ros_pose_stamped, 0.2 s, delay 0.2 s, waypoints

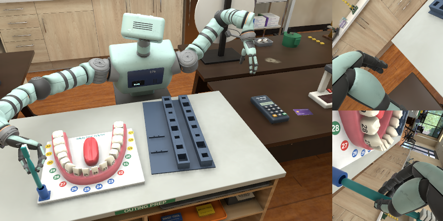R 727 -455 137, 84 10 -54, -13 99 -2, 9, tips 13 28 105, 18 49 106, 3 50 105. L 417 413 221, 0 0 -100, -100 0 0, 81, tips 13 10 103, 18 -89 104, 3 -90 105. Base. Camera 1342 -210 733, -79 21 -58, 26 97 0
right_pose: {position: {x: 0.7269, y: -0.4546, z: 0.1373}, orientation: {x: -0.061, y: 0.875, z: 0.023, w: 0.479}}
right_gripper: {position: 0.0088}
right_thumb: {thumb_x: 0.0128, thumb_y: 0.0278, thumb_z: 0.1046}
right_index: {index_x: 0.0177, index_y: 0.0486, index_z: 0.1058}
right_middle: {middle_x: 0.0030, middle_y: 0.0496, middle_z: 0.1049}
left_pose: {position: {x: 0.4168, y: 0.4132, z: 0.2213}, orientation: {x: 0.707, y: -0.707, z: -0.002, w: 0.001}}
left_gripper: {position: 0.0806}
left_thumb: {thumb_x: 0.0127, thumb_y: 0.0103, thumb_z: 0.1033}
left_index: {index_x: 0.0178, index_y: -0.0890, index_z: 0.1043}
left_middle: {middle_x: 0.0035, middle_y: -0.0895, middle_z: 0.1052}
base: {forward: 0.0000, left: 0.0000, turn_left: 0.000}

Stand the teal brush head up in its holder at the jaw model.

right_pose: {position: {x: 0.7270, y: -0.4539, z: 0.1264}, orientation: {x: -0.062, y: 0.876, z: 0.023, w: 0.478}}
right_gripper: {position: 0.0000}
right_thumb: {thumb_x: 0.0161, thumb_y: 0.0448, thumb_z: 0.0984}
right_index: {index_x: 0.0169, index_y: 0.0362, index_z: 0.1011}
right_middle: {middle_x: 0.0033, middle_y: 0.0445, middle_z: 0.1027}
left_pose: {position: {x: 0.4170, y: 0.4141, z: 0.2208}, orientation: {x: 0.707, y: -0.707, z: -0.001, w: 0.000}}
base: {forward: 0.0000, left: -0.0003, turn_left: 0.000}
